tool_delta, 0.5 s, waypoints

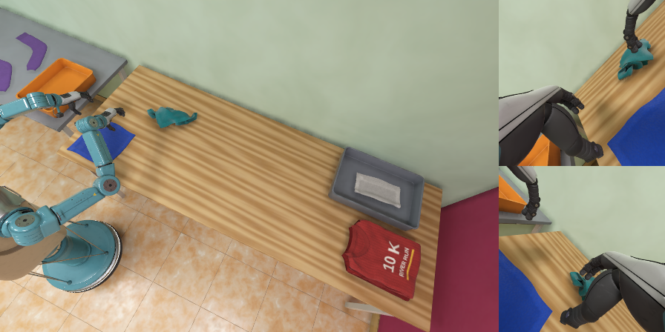R -606 1128 784, 6 98 20, 30 -21 93, 75, tips 15 1 124, 21 92 125, 4 92 125. L -795 1130 873, 11 98 17, -51 20 -83, 74, tips 15 -2 124, 21 -91 126, 4 -91 125. Base. Camera 1296, 7 90 44, 100 -8 0

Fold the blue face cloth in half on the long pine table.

R499499500500500500501t500500500i500500500m500500500 L501501500500500500501t500500500i500500500m500500500 B499511500
